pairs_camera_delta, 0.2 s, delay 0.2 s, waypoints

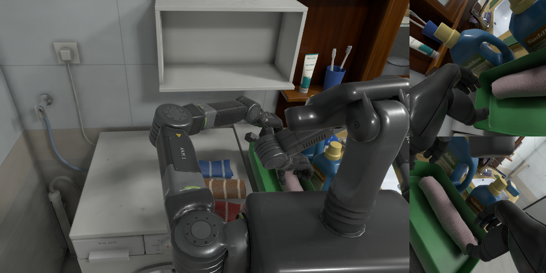R 273 129 979, 13 74 66, 81 -46 35, 41, tips 15 18 125, 21 75 125, 4 75 125, -12 76 122, -27 78 109. L 241 10 1140, 6 66 75, -87 40 -29, 41, tips 15 -19 124, 21 -75 126, 4 -75 125, -13 -75 121, -27 -77 110. Base. Camera 786, 3 -82 -58

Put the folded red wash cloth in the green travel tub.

R: position x=-14 y=-3 z=-8 rotation rx=-1.0 ry=-14.0 rz=-7.9 grip=-1 thumb thumb_x=+0 thumb_y=-1 thumb_z=+0 index index_x=+0 index_y=+1 index_z=+0 middle middle_x=+0 middle_y=+0 middle_z=+0 ring ring_x=+0 ring_y=+0 ring_z=+0 little little_x=-1 little_y=+0 little_z=+0 | L: position x=-52 y=+5 z=-19 rotation rx=-3.3 ry=-13.4 rz=-10.0 grip=+1 thumb thumb_x=+0 thumb_y=+0 thumb_z=+0 index index_x=+0 index_y=-1 index_z=-1 middle middle_x=+0 middle_y=-1 middle_z=+0 ring ring_x=+0 ring_y=+0 ring_z=+0 little little_x=+0 little_y=+0 little_z=+0 | base forward=+0 left=+0 turn_left=+0.0
